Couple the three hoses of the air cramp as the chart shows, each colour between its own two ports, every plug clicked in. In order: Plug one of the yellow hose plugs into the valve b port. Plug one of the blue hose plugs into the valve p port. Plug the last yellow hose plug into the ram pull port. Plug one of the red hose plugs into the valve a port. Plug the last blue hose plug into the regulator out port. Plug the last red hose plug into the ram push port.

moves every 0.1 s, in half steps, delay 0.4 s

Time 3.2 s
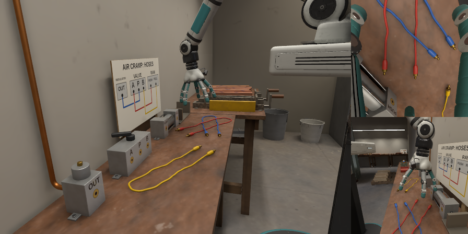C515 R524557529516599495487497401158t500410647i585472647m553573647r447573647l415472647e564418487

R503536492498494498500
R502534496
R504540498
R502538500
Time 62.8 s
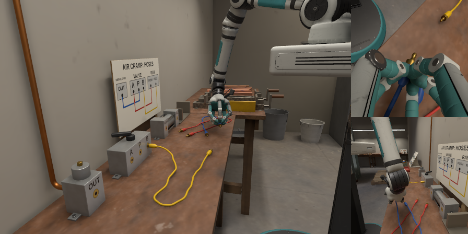C515 R549576502491568428408523533006t500490639i506498637m505507638r496513641l489489641e576440511

R454498448498532500500
R456500450498534502500
R457500453500534502500
R459500453500534502500
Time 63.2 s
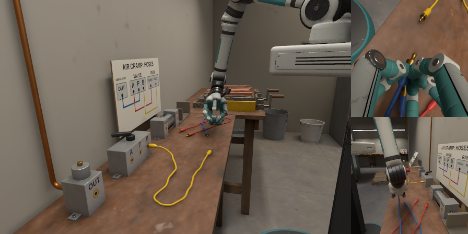C515 R539573492477568431417523550006t500490639i506498637m505507638r496513641l489489641e573434507

R459500453500536502500
R461500455500536502500
R463500457500534502500
R463500457500534502500
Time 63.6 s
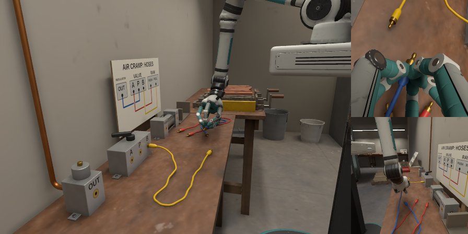C515 R529573482461568438432523569006t500490639i506498637m505507638r496513641l489489641e568432502

R463500457500536502500
R463500455500536502500
R463500455500536502500
R463500457500536502500
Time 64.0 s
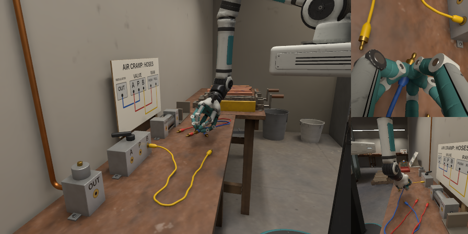C515 R521574474447568448449523583006t500490639i506498637m505507638r496513641l489489641e564430497

R463502457500534502500
R463502455500534502500
R461500455500536502500
R459498455500536502500
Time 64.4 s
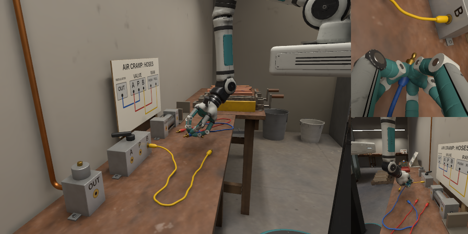C515 R511574463434567466476523594006t500490639i506498637m505507638r496513641l489489641e553430484

R459500453500534502500
R459500453502534502500
R455500452502534502500
R454500450500534502500
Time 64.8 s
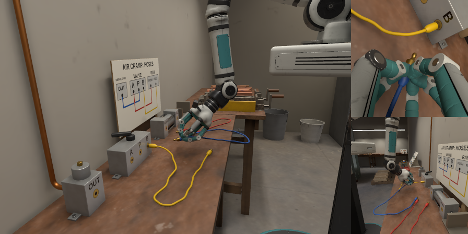C515 R503575455428567482498524597006t500490639i506498637m505507638r496513641l489489641e545431471

R454500450500532502500
R453502454500528502500
R456504460500526500500
R463506469500520500500
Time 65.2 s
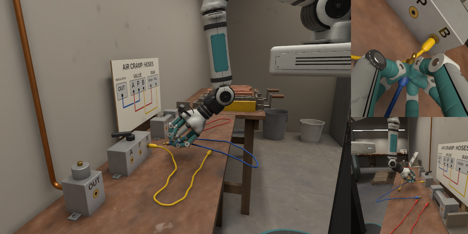C515 R492576444425566503525523594006t500490639i506498637m505507638r496513641l489489641e538432442

R468506478500516500500
R475508489500512500500
R483508494500508500500
R492504499
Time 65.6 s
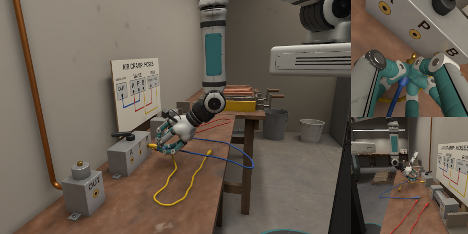C515 R482577436427566517542524588006t500490639i506498637m505507638r496513641l489489641e538434427

hold
hold
hold
hold
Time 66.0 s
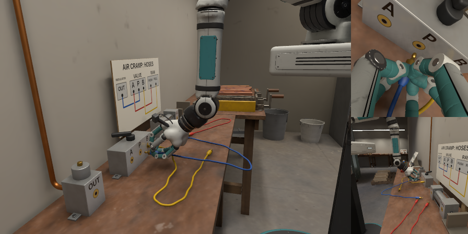C515 R478579434428566522548524585006t500490639i506498637m505507638r496513641l489489641e537437423

hold
R502496502
hold
R504498502
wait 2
R500500502502500504500
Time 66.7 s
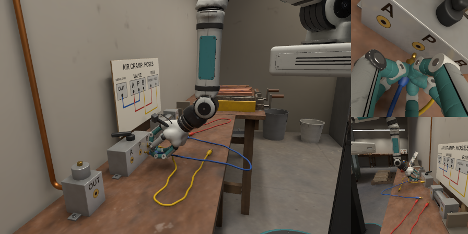C515 R477579435428566522547524585006t500490639i506498637m505507638r496513641l489489641e537436424

R496502502503500506500
R492502503
R489498505500500502500
R489498507
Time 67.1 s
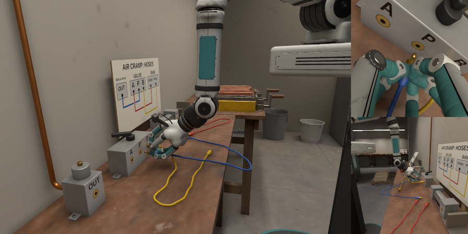C515 R477579435428566522547524585006t500490639i506498637m505507638r496513641l489489641e537437424

R487498505
R488498503
R490496503
R489496505
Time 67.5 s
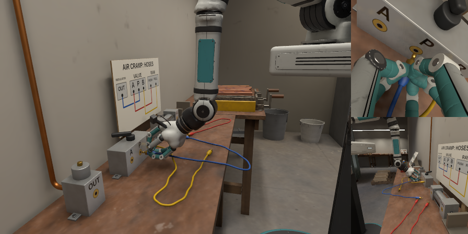C515 R475580436426564523547524585006t500490639i506498637m505507638r496513641l489489641e536439424

R485496506
R483496506
R485498506
R483496506
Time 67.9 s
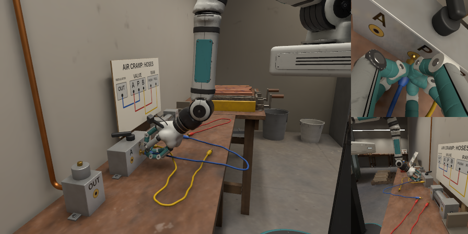C515 R473580436426564523547524585006t500490639i506498637m505507638r496513641l489489641e536439425

R479496508
R477496507
R475496509
hold
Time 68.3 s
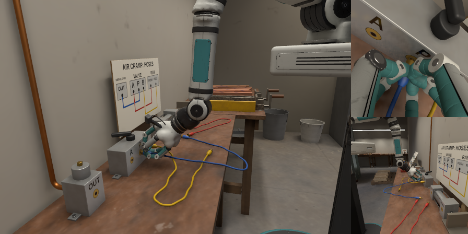C515 R471580437427564522547524585006t500490639i505498636m504507638r496513641l489489641e536439426

R483496506502500504500
R489496505
R498496502
R504496500
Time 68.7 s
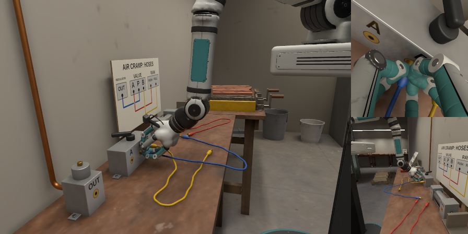C515 R470580437427565522547524585006t500490638i505498636m504507637r495513641l489488641e536439426

R510496499
R510496499
Rr515472472
hold
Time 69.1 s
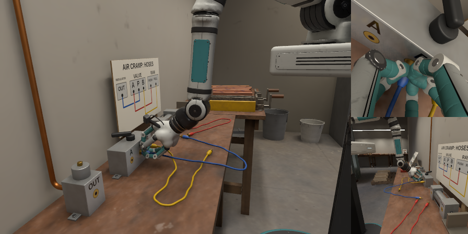C515 R470580437426564522546524585006t500490639i505498636m504507638r496513641l489488641e536440426

hold
R506498501t500512491i482506484m488482482r514475477l525515477
R502498500t500499500i497501498m497495496r504488492l510508492
Rt500484506i518495507m510512506r491507503l490500503
Rt500479508i525493510m515519509r486514506l481497506
R506498501r486514505
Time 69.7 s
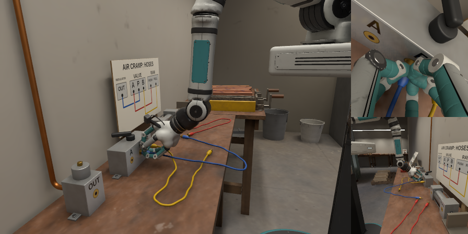C515 R470579437426563523546524585006t500490639i505498637m504507638r496513641l489489641e536440426

R508496499i519495506r488510504l484502504
R508494497i517495504r495503501l493503501
R513494495t500499500i515496504r499500500l497503500
R517488496i512496503l500501500
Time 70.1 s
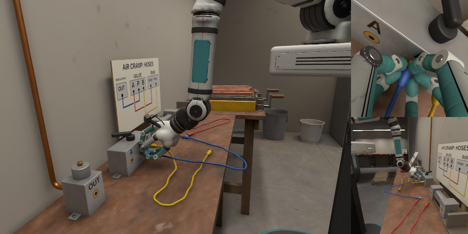C515 R470580437426563523546524585026t500477644i515495641m511515642r490518643l482488643e536440426

R519484494i509497503
R519480496500506500500
R518478498500514500500i496501499
R524476501498522500500i493502498
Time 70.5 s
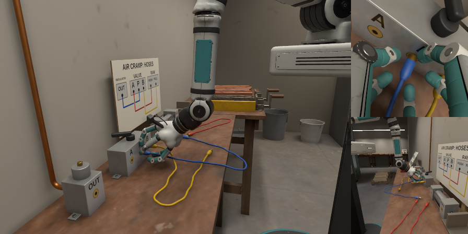C515 R473579436426563523546524585049t500468647i532490647m519526647r480527647l468489647e536438425

R532478504498528498500
R537480509500534498500
R539486509500536498500
R537490509500536500500
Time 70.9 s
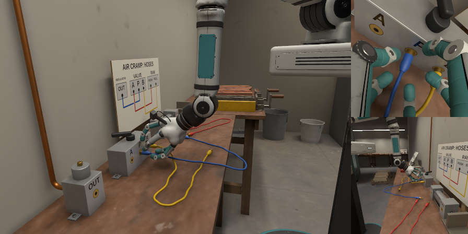C515 R477575436428563528552524582049t500468647i537488648m519526647r481527646l469490647e539434421

R535492510500538500500
R535494510500538498500
R533494510500538498500
R533496510500538498500
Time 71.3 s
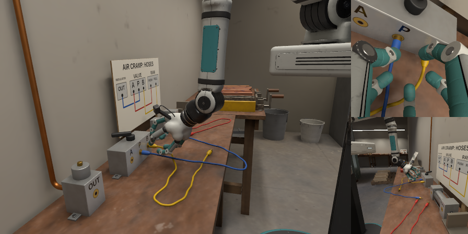C515 R485572438437564544571524566049t500468647i532489647m519526647r481527646l469490647e542431415

R533496510500538500500
R531496510498538500500
R531496510498538498500
R531496510500538498500
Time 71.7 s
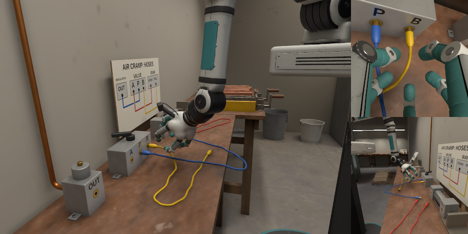C515 R492571440453565560587524543049t500468647i532489647m519526647r481527646l469490647e543430411

R531498512500536500500
R531498512498536500500
R531496512498538500500
R533496512500538500500
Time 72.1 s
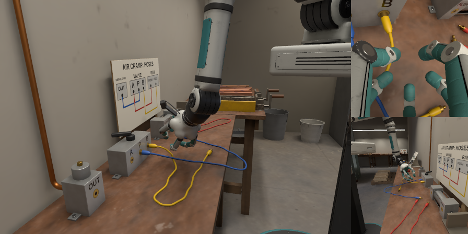C515 R499570443472566570596523517049t500468647i532489647m519526647r481527646l469490647e544431409

R533498512500538500500
R535498512498538500500
R535498514498536500500
R537500515498536500500
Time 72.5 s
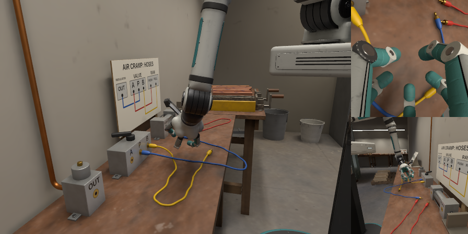C515 R506570445492566574597523490049t500468647i532489647m519526647r481527646l469490647e543432411

R539504515498536500500
R537508515500532500500
R531512512500528500500
R521514509500522500500
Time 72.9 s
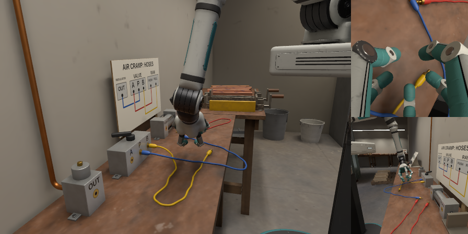C515 R514570448513567573590523463049t500468647i532489647m519526647r481527646l469490647e541433414

R513514506500514500500
R508510501
R504502500498502500500
hold
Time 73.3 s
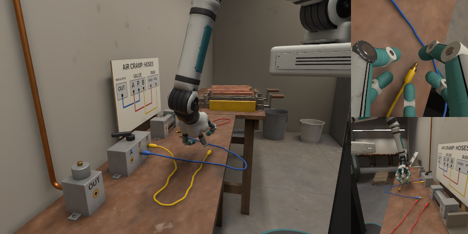C515 R521572450529568568579523443049t500468647i532489647m519526647r481527646l469490647e539435418

R502498500500500500500
R502498500
R504500500
R514506504
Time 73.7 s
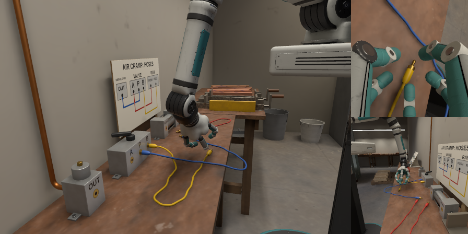C515 R522574451532568566576522439049t500468647i532489647m519526647r481527646l469490647e538436419

R524514505
R530520504500502502500
R530526504
R526528505
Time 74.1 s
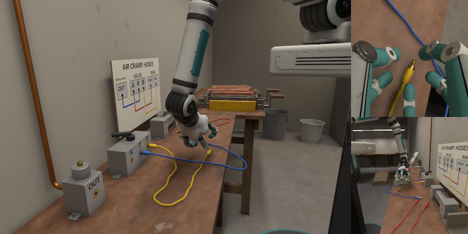C515 R522574451532568566576522440049t500468647i532489647m519526647r481527646l469490647e538437418

R520526504
R512522501
R504518498
R502516500
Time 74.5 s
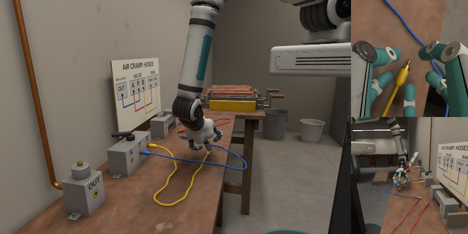C515 R528580452533568566576523439049t500468647i532489647m519526647r481527646l469490647e537440418

R502514500t500502500i498501500m499499500r501499500l502501500
R502508500t500505500i495502500m497496500r502497501l504502500
R504508502t500505500r500497501
Rt500505500i495502500m497496500r500496501l502503501
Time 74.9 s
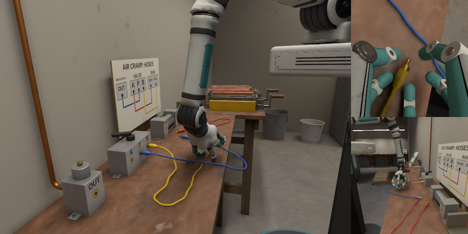C515 R530584452532568566576523439049t500468647i532489647m519526647r481527646l469490647e536443417

R504506502t500503498i495501498m497496498r499497499l501503499
R504508502t500512495i484505493m490486493r506487494l513507494
Rt500519491i475508486m484479486r512479487l522510487
R503506504t500525485i467511476m480472476r517472477l530513477
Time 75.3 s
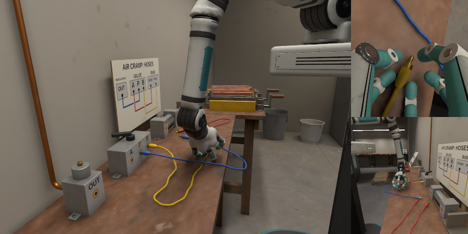C515 R530586452532568566576523439040t500472647i528491647m517523647r486523646l475490646e536445417

Rt500524483i470510474m481475473r517469471l532516471
Rt500517488i478508482m485480480r514473476l527517475
Rt500514491i481507485m487482483r512475479l525517478
Rt500514490i480507484m486481482r512474478l525518477
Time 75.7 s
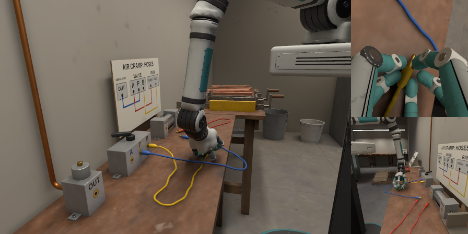C515 R530588452532568565576523439010t500487641i510496639m506508639r496515641l487491641e535447417

Ri480507483m486480481r513474477l526518476
Rt500515488i479507482m485480480r513473475l527518475
Rt500516488i478507481m485479479l527518474
R502486500t500516487i478507480m485479478r514472474l528519473
